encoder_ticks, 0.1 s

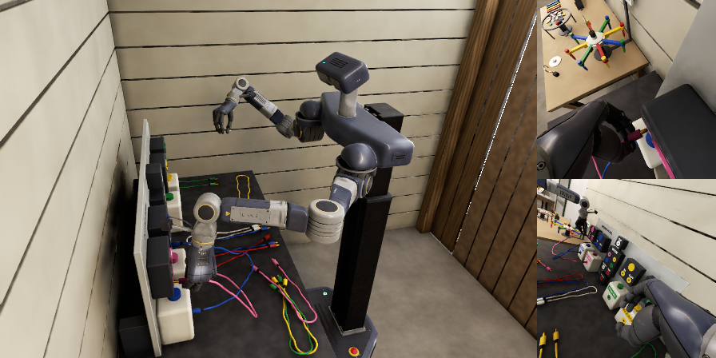R joints 86 72 -45 80 111 -98 -37, 410 -428 333, 12 33 -94, 76 58 30, 24, tips 15 27 124, 24 66 125, 6 67 126, -10 40 66, -21 39 59. L joints 46 96 -89 60 80 -85 114, 633 358 229, 28 -42 -86, 0 -90 44, 8, tips 14 -33 124, 25 -57 126, 5 -54 125, -10 -42 56, -22 -42 51. Torso joints 604. Base. Camera 619 1153 1014, -22 -83 -51, -97 25 2
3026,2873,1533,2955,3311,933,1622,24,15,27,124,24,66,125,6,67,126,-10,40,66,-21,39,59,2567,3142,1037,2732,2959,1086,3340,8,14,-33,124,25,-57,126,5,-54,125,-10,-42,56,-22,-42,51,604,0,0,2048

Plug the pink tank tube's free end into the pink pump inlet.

3026,2873,1533,2955,3311,933,1622,24,15,27,124,24,65,125,6,66,125,-10,40,66,-21,39,59,2536,3144,1038,2676,2968,1067,3304,0,18,-55,116,22,-46,121,5,-44,120,-10,-43,56,-21,-42,51,604,0,0,2048
